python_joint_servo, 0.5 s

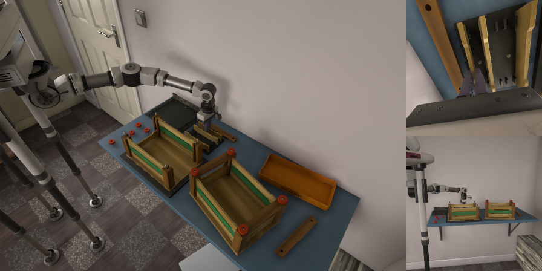R joints -13 89 100 49 84 81 25, 910 -136 32, 1 0 -100, -87 -48 -1, 7. Torso joints 621. Base. Camera 581 -984 873, 24 67 -70, 94 -33 1
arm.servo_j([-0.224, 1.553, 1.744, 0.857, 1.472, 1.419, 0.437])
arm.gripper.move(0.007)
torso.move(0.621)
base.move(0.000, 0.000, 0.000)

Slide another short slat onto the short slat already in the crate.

arm.servo_j([-0.238, 1.617, 1.718, 0.885, 1.443, 1.478, 0.408])
arm.gripper.move(0.000)
